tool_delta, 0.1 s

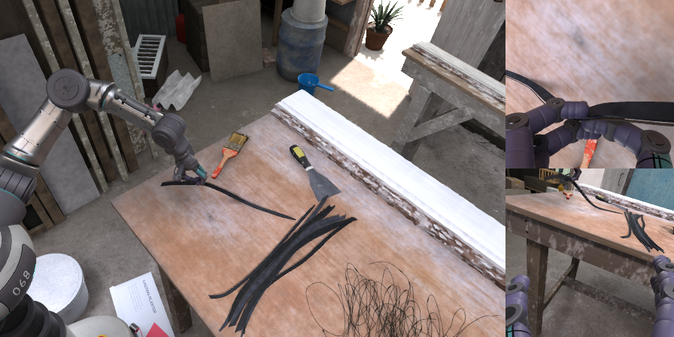R -262 775 193, 53 15 83, 82 -32 -47, 83, tips 0 -50 96, 8 49 97, -8 49 97. L -97 757 615, 33 94 -9, -91 34 24, 0, tips 0 1 83, 8 -6 84, -8 4 84. Camera 1686, 4 75 66, 100 -6 0

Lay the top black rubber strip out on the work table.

R500500500 L506531515497514496500t500495496i500505498m500505496
